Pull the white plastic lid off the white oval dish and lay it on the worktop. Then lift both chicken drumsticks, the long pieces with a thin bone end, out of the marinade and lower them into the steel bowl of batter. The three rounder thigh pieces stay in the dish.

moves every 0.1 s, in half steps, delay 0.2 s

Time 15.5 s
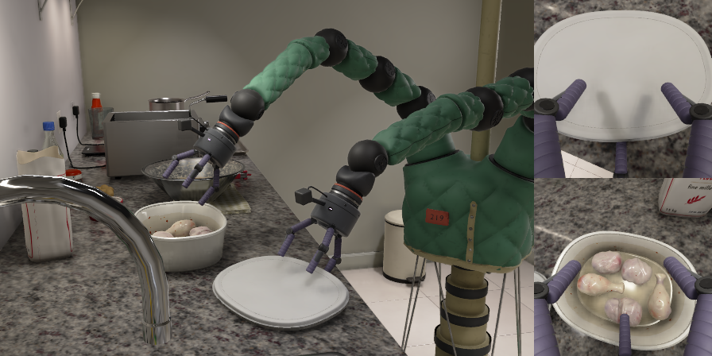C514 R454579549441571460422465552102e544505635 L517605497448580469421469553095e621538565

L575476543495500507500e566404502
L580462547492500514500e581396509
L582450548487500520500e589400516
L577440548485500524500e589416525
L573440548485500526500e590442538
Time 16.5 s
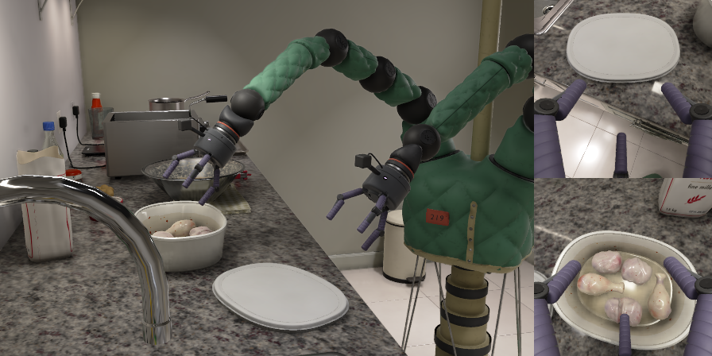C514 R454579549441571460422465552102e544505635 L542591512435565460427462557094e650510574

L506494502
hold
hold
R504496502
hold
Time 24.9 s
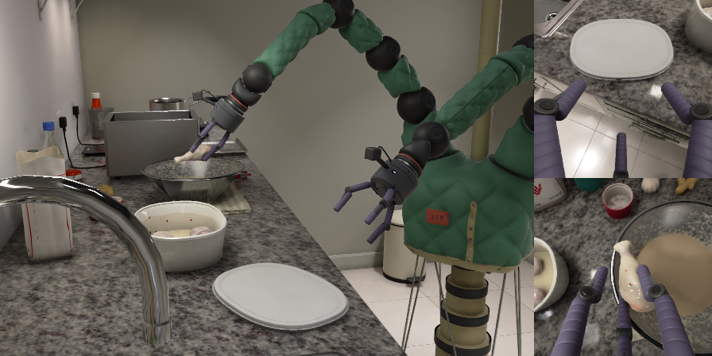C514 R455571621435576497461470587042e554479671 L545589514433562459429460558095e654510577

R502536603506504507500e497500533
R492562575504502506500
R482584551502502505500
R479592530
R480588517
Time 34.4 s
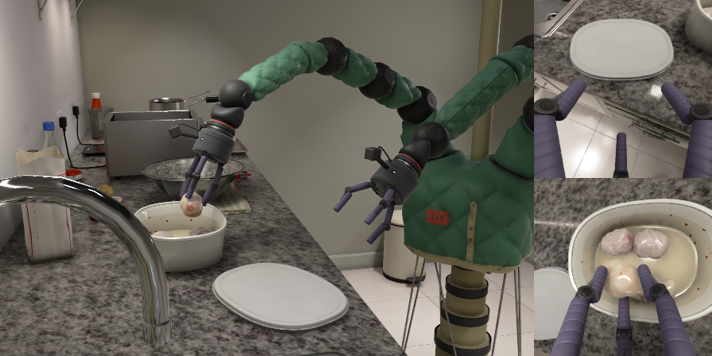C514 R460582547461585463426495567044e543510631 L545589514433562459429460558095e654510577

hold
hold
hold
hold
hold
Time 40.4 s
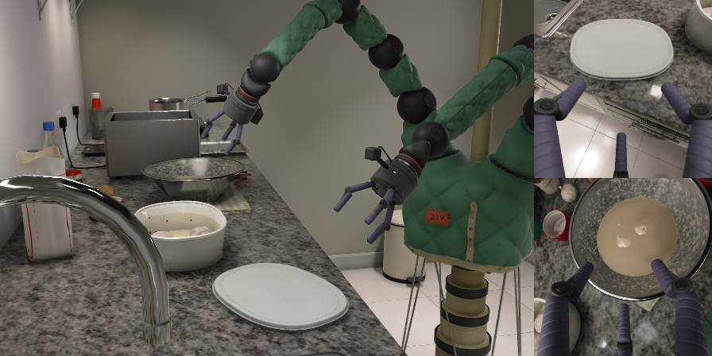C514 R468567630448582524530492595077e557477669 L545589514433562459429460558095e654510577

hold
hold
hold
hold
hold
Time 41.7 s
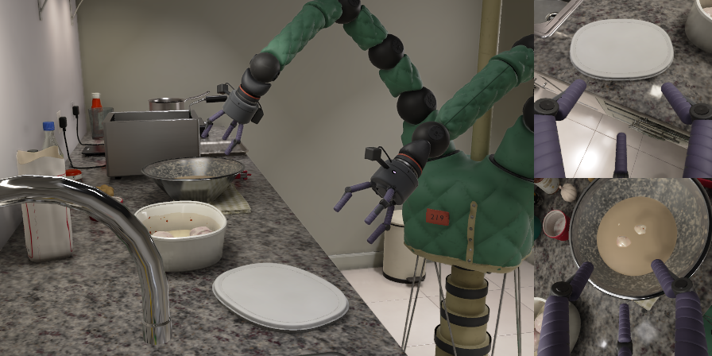C514 R468567630448582524530492595077e557477669 L545589514433562459429460558095e654510577

hold
hold
hold
hold
hold
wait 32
done
